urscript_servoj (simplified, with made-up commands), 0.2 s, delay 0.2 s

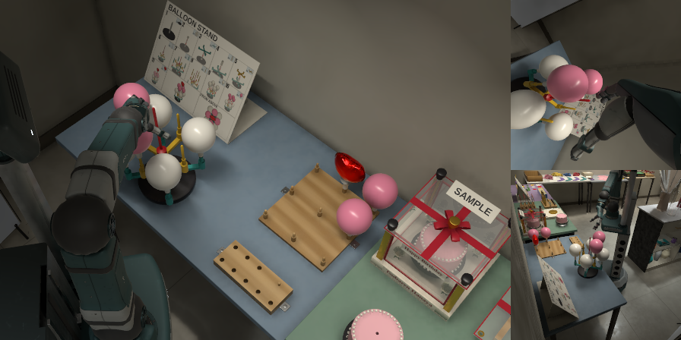R joints -78 -3 122 12 -51, 181 490 406, 54 26 -80, -45 89 -1, 96, tips 15 -13 123, 21 106 124, 4 106 125. Torso joints 637. Base. Camera 243 -533 1597, 11 57 -82, 98 -18 1
servoj([-1.3623, -0.0521, 2.1244, 0.2051, -0.8976])
rq_move(0)
set_thumb([0.015, -0.013, 0.123])
set_index([0.021, 0.106, 0.124])
set_middle([0.004, 0.106, 0.125])
set_torso([0.637])
set_base([0.000, 0.000, 0.0000])

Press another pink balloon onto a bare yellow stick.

servoj([-1.1571, -0.0247, 2.1984, 0.0938, -0.9136])
set_thumb([0.015, -0.012, 0.123])
set_middle([0.004, 0.107, 0.126])
set_base([0.000, 0.000, 0.0003])
